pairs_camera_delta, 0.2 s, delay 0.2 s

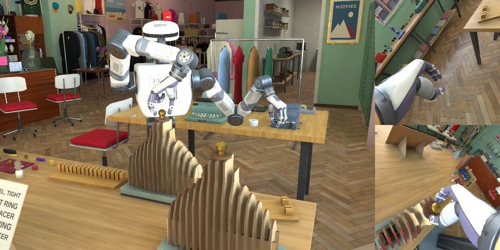R -98 -53 1286, 2 97 26, -99 4 -10, 40, tips 15 19 124, 24 74 125, 7 74 125, -10 40 65, -21 39 59. L 457 -14 1712, 2 97 26, -64 -19 74, 23, tips 15 -28 124, 23 -66 126, 6 -66 125, -10 -40 66, -22 -39 60. Base. Camera 637, -1 -97 -26

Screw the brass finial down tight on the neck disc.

R: position x=-1 y=+0 z=+0 rotation rx=-0.5 ry=-48.7 rz=-12.9 thumb thumb_x=+0 thumb_y=+0 thumb_z=+0 index index_x=+0 index_y=+0 index_z=+0 middle middle_x=+0 middle_y=+0 middle_z=+0 ring ring_x=+0 ring_y=+0 ring_z=+1 little little_x=+0 little_y=+0 little_z=+0 | L: position x=+0 y=+0 z=+0 grip=+1 thumb thumb_x=+0 thumb_y=+1 thumb_z=+0 index index_x=-1 index_y=+0 index_z=+0 middle middle_x=+0 middle_y=+0 middle_z=+0 ring ring_x=+0 ring_y=+0 ring_z=+1 little little_x=+0 little_y=+0 little_z=+0 | base forward=+0 left=+0 turn_left=+0.0
